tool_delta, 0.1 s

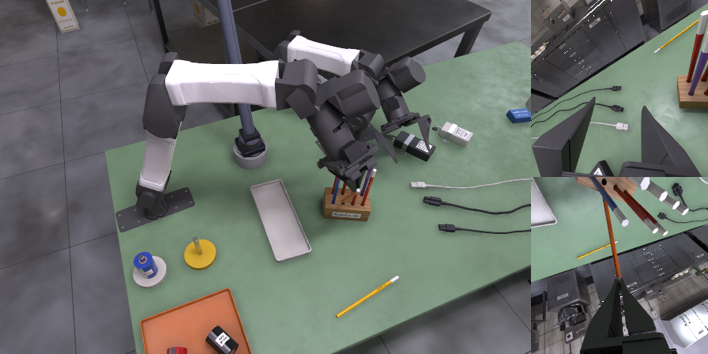R 172 583 441, 51 74 -43, 82 -27 50, 6. L 344 652 593, 35 51 -78, -79 61 4, 75. Camera 1620, -1 78 62, 100 1 0

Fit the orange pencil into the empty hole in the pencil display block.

R501500500500499500494 L500500500
